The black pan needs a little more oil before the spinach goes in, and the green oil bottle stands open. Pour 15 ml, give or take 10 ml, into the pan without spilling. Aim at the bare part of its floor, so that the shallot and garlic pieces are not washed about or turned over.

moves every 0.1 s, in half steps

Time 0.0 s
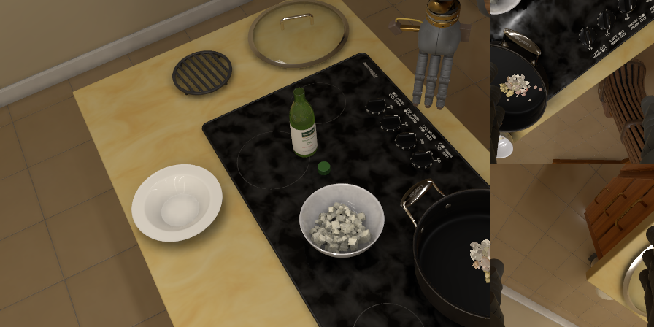C552 R565785676500600500466500406126t500425645i523574647m500574647r477574647e641754648 L561745485500600500534500594126t500576645i523426647m500426647r477426647e632665442

hold
L497500503506496499500
L492504509511488499500
R501498498 L487510515521478497500
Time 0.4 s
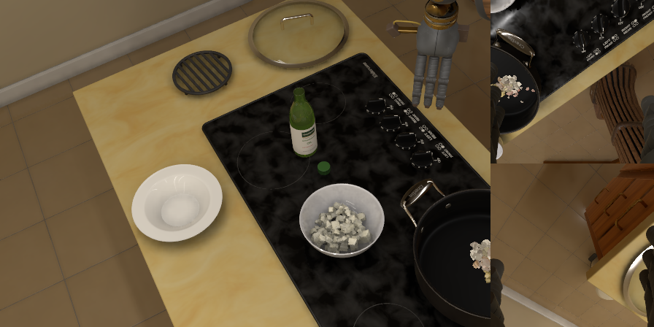C552 R565785676500600500466500406126t500425645i523574647m500574647r477574647e641754648 L560746486501600506528494596126t500576645i523426647m500426647r477426647e632666442

L482514522531470494500
L477518528538462492500
L473520532545456490500
L474520535550452487500
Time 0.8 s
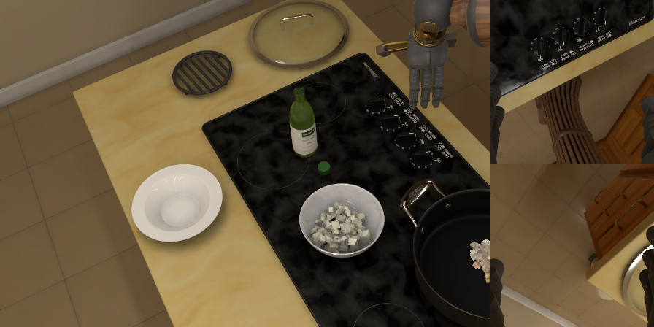C552 R565785676500600500466500406126t500425645i523574647m500574647r477574647e641754648 L554750494501593537496463593126t500576645i523426647m500426647r477426647e630673439

L474520535551452485500
L475518534551454485500
L478518533552456484500
L480516530552456481500
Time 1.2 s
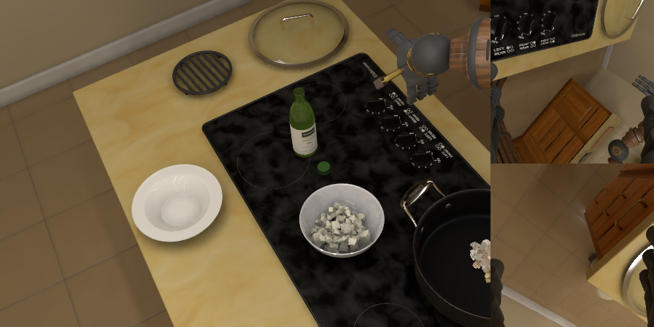C552 R565785676500600500466500406126t500425645i523574647m500574647r477574647e641754648 L549754502493571570460434563126t500576645i523426647m500426647r477426647e630687434

L481516526552458478500
L482514524553460476500
L484514523554462475500
L486512520554464472500e525580489
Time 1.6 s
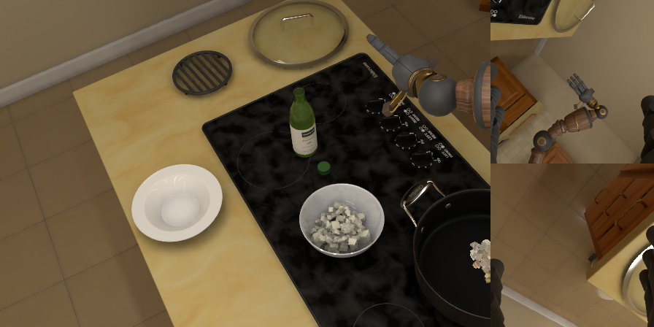C552 R565785676500600500466500406126t500425645i523574647m500574647r477574647e641754648 L544756508479540589433427517126t500576645i523426647m500426647r477426647e634706430

L489512517554464472500e521572494
L490512515555466471500
L494510513554470469500
L494508511555472468500
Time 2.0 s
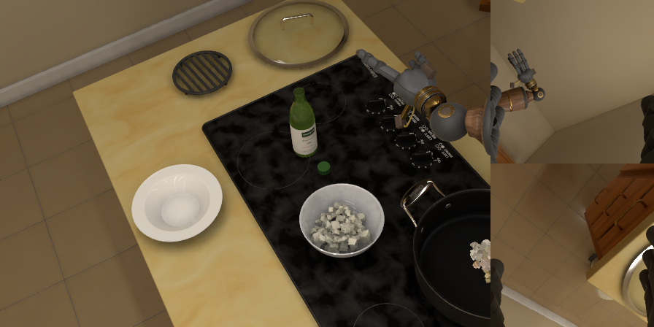C552 R565785676500600500466500406126t500425645i523574647m500574647r477574647e641754648 L542758511461509592419448471126t500576645i523426647m500426647r477426647e640725429

L495510509556472466500
L497510510558476467500
L498508509558478467500
L498506506560480469500
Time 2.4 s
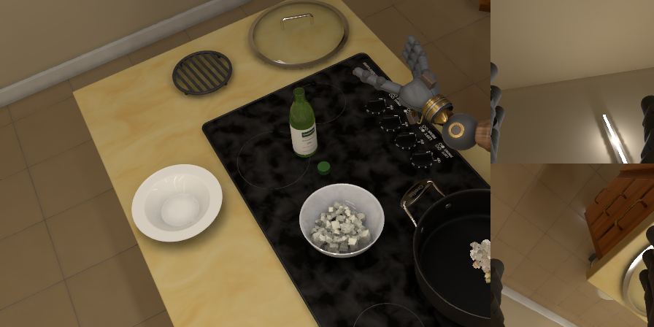C552 R565785676500600500466500406126t500425645i523574647m500574647r477574647e641754648 L540760512444481580419491442126t500576645i523426647m500426647r477426647e648744433

L499508507560484469500
L499508507561486467500
L499506507562488468500
L501506508563490471500
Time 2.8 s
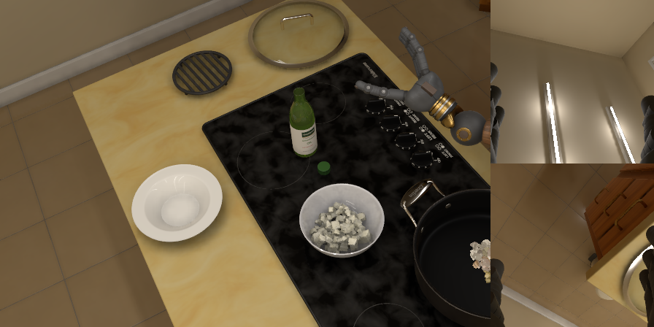C552 R565785676500600500466500406126t500425645i523574647m500574647r477574647e641754648 L540761513429463560429540441126t500576645i523426647m500426647r477426647e656762442

L501506506563492471500
L501504506564494473500
L499506507566496474500
L499506507566496474500
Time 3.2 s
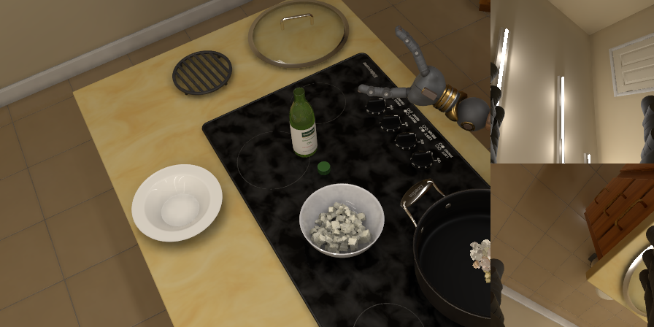C552 R565785676500600500466500406126t500425645i523574647m500574647r477574647e641754648 L539762514418455535444577469126t500576645i523426647m500426647r477426647e663777455

L498506506566498477500
L496508507566500479500
L495510506566500479500
L494510508568502481500
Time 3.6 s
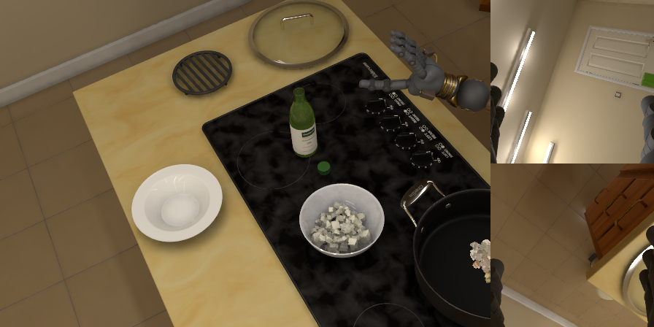C552 R565785676500600500466500406126t500425645i523574647m500574647r477574647e641754648 L538764515410457512459590514126t500576645i523426647m500426647r477426647e668787470

L492514509568502481500
L491518508566502482500
L488522508568502484500
L485526511569502482500
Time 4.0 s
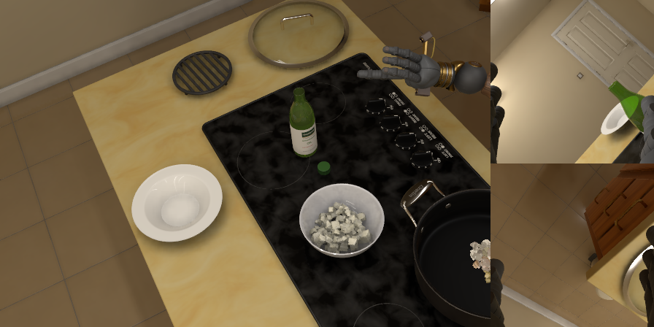C552 R565785676500600500466500406126t500425645i523574647m500574647r477574647e641754648 L535769517405469493471574560126t500576645i523426647m500426647r477426647e669793485

L484530513568502481500
L483538517568502481500
L481544520568502481500
L481548520562502478500
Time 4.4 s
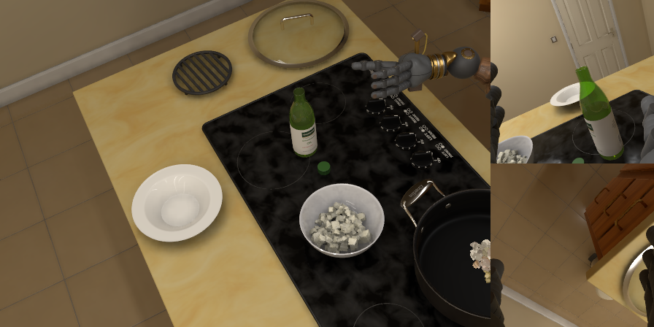C552 R565785676500600500466500406126t500425645i523574647m500574647r477574647e641754648 L531779521402490484481537591126t500576645i523426647m500426647r477426647e668795498

L482546522556502479500
L485544521547502481500
L486540520538502482500
L490532515530502486500
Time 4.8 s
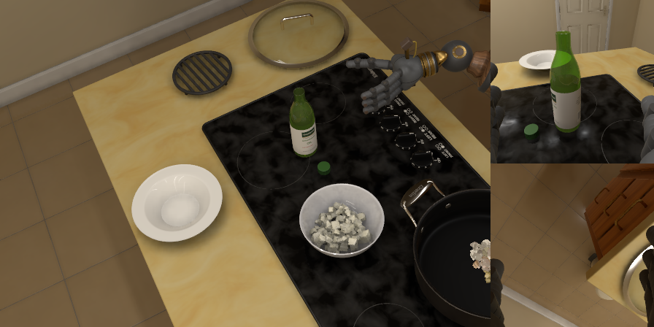C552 R565785676500600500466500406126t500425645i523574647m500574647r477574647e641754648 L527788525402509485485507599126t500576645i523426647m500426647r477426647e665796504

L493522512520502491500
L496512507511500493500
L500504503
L503500500501500498500
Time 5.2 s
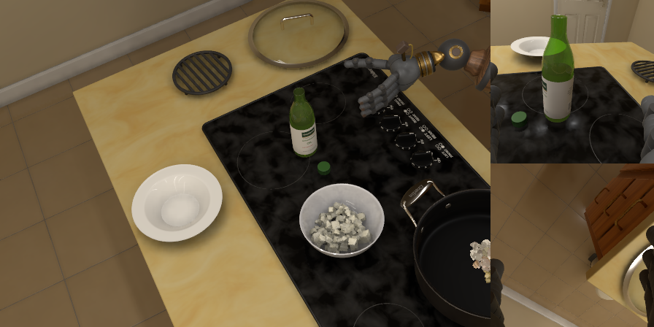C552 R565785676500600500466500406126t500425645i523574647m500574647r477574647e641754648 L527791527402514486486500599126t500576645i523426647m500426647r477426647e663796505

L501498498
hold
hold
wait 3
L501498498
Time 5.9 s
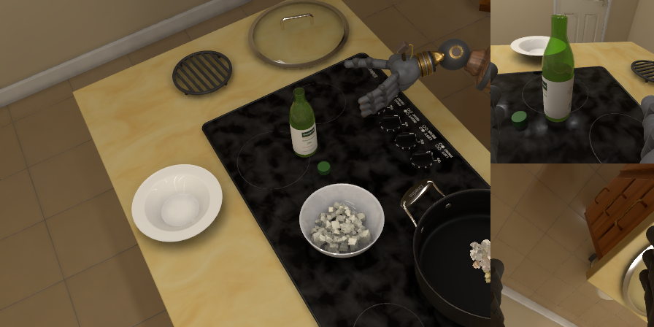C552 R565785676500600500466500406126t500425645i523574647m500574647r477574647e641754648 L527791527402514486486500599126t500576645i523426647m500426647r477426647e663796505

hold
hold
L498502499t500499500i500501500m500501500r500501500
L488510498t500491500i500509500m500509500r500509500
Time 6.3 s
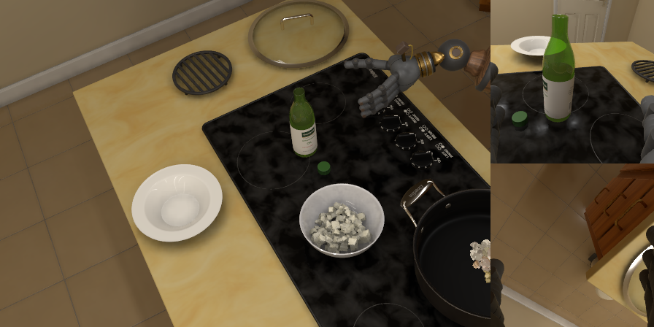C552 R565785676500600500466500406126t500425645i523574647m500574647r477574647e641754648 L526792526402514486486500599126t500575645i523427647m500427647r477427647e663796504

L477520494499498502500t500488500i500512500m500512500r500512500
L464532491499492504500t500489500i500511500m500511500r500511500
L453540487499488507500t500492500i500511500m500511500r500511500
L449540486498484509500t500493500i500511500m500511500r500511500
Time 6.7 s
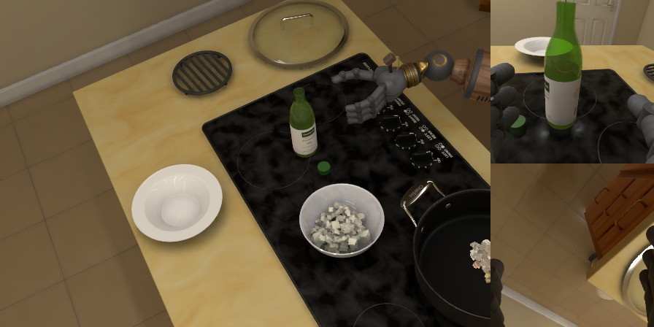C552 R565785676500600500466500406126t500425645i523574647m500574647r477574647e641754648 L517799524403510479479500598102t500562646i523442647m500442647r477442647e656795507

L447538485498480509500t500494500i500504500m500504500r500504500
L443534484497478510500t500494500i500504500m500504500r500504500
L440530482497478510500i500499500m500499500r500499500
L441522480498484509500t500497501i500505500m500505500r500505500
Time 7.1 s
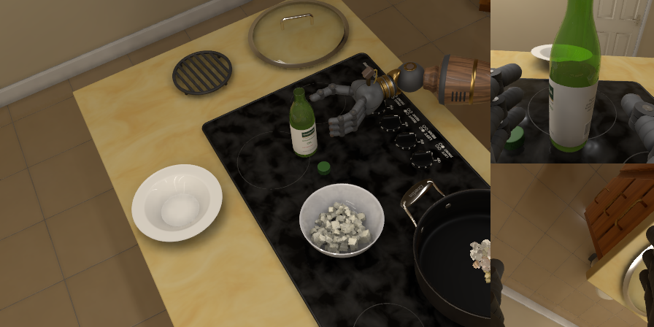C552 R565785676500600500466500406126t500425645i523574647m500574647r477574647e641754648 L504806520407502464464500593092t500556646i523447647m500447647r477447647e641791514

L444516480498490506500t500500499i500502500m500502500r500502500
L451512481t500498499i500499500m500499500r500499500
L462506484t500487499i500505500m500505500r500505500
L473502488t500498500i500501500m500501500r500501500
